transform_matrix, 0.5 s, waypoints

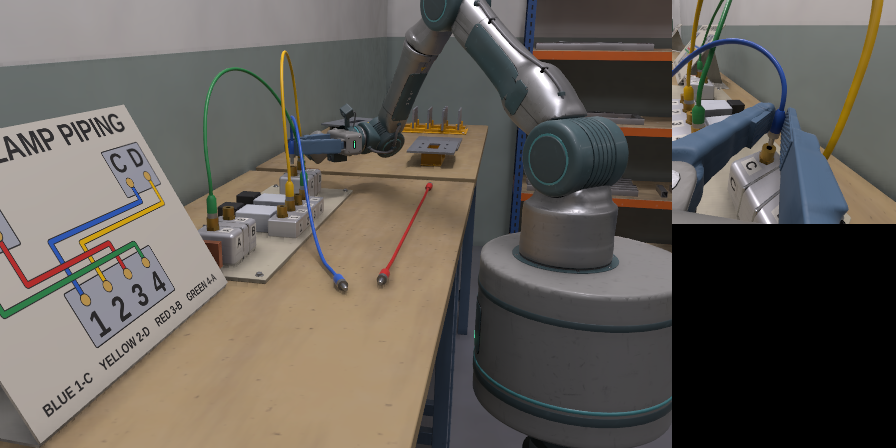R 614 -167 126, 61 79 0, 79 -61 -1, 13. Base. Camera 21 1154 374, 33 -90 -28, -94 -35 0
matrix: 0.005 0.792 0.611 0.614 -0.006 -0.611 0.792 -0.167 1.000 -0.008 0.002 0.126; gripper: 0.013
base: 0.000 0.000 0.000

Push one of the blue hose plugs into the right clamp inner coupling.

matrix: 0.006 0.792 0.611 0.614 -0.007 -0.611 0.792 -0.167 1.000 -0.009 0.002 0.113; gripper: 0.000
base: 0.000 0.001 0.000
